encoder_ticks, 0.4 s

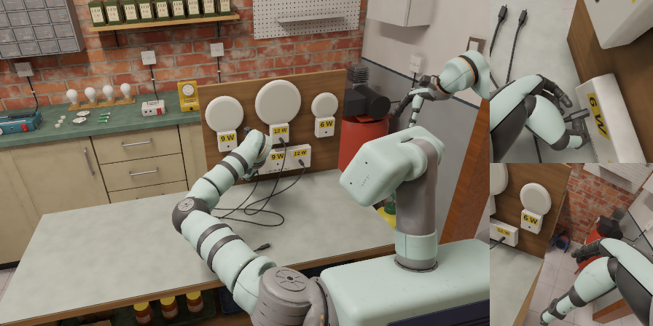R joints 141 92 -83 105 -106 94 -142, 527 -243 278, 8 37 -93, 98 -21 0, 81, tips 13 -10 103, 18 89 104, 3 90 105. L joints 98 54 -58 86 -144 101 -42, 707 146 77, 65 -54 -54, 0 -71 70, 13, tips 14 -21 90, 14 -57 92, 6 -36 61. Torso joints 121. Base. Camera -265 355 677, 85 -15 -50, -21 -98 -6
3657,3097,1108,3238,845,3120,431,81,13,-10,103,18,89,104,3,90,105,3168,2668,1384,3029,407,3197,1571,13,14,-21,90,14,-57,92,6,-36,61,121,0,0,2048

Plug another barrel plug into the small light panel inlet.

3657,3098,1108,3239,845,3120,431,81,13,-10,103,18,89,104,3,90,105,3176,2764,1401,3178,430,3222,1552,13,14,-21,90,14,-57,92,5,-36,63,121,0,0,2048
